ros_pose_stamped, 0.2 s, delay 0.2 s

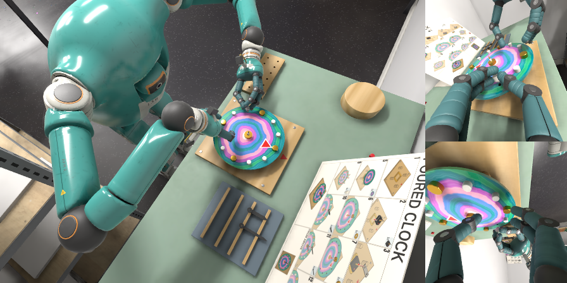R 432 -58 930, 18 48 -86, -94 34 0, 50, tips 0 -34 146, 12 33 147, -12 33 146. L 462 50 919, 32 -92 -23, -85 -17 -49, 0, tips 0 10 146, 12 -4 145, -12 -10 147. Base. Camera 625 -363 1594, -27 33 -90, 89 45 -10
right_pose: {position: {x: 0.4321, y: -0.0582, z: 0.9297}, orientation: {x: -0.552, y: 0.790, z: 0.151, w: 0.218}}
right_gripper: {position: 0.0498}
right_thumb: {thumb_x: 0.0000, thumb_y: -0.0340, thumb_z: 0.1457}
right_index: {index_x: 0.0115, index_y: 0.0330, index_z: 0.1467}
right_middle: {middle_x: -0.0115, middle_y: 0.0329, middle_z: 0.1465}
left_pose: {position: {x: 0.4618, y: 0.0497, z: 0.9186}, orientation: {x: 0.499, y: -0.605, z: 0.582, w: 0.215}}
left_gripper: {position: 0.0005}
left_thumb: {thumb_x: 0.0000, thumb_y: 0.0104, thumb_z: 0.1460}
left_index: {index_x: 0.0115, index_y: -0.0039, index_z: 0.1449}
left_middle: {middle_x: -0.0115, middle_y: -0.0104, middle_z: 0.1472}
base: {forward: 0.0000, left: 0.0000, turn_left: 0.000}

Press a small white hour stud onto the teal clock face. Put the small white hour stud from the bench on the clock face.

right_pose: {position: {x: 0.4320, y: -0.0581, z: 0.9299}, orientation: {x: -0.552, y: 0.790, z: 0.151, w: 0.218}}
right_gripper: {position: 0.0500}
right_thumb: {thumb_x: 0.0000, thumb_y: -0.0339, thumb_z: 0.1457}
right_index: {index_x: 0.0115, index_y: 0.0331, index_z: 0.1466}
right_middle: {middle_x: -0.0115, middle_y: 0.0330, middle_z: 0.1464}
left_pose: {position: {x: 0.4646, y: 0.0511, z: 0.9147}, orientation: {x: 0.499, y: -0.605, z: 0.582, w: 0.215}}
left_gripper: {position: 0.0000}
left_thumb: {thumb_x: 0.0000, thumb_y: 0.0049, thumb_z: 0.1439}
left_index: {index_x: 0.0115, index_y: -0.0038, index_z: 0.1450}
left_middle: {middle_x: -0.0115, middle_y: -0.0021, middle_z: 0.1440}
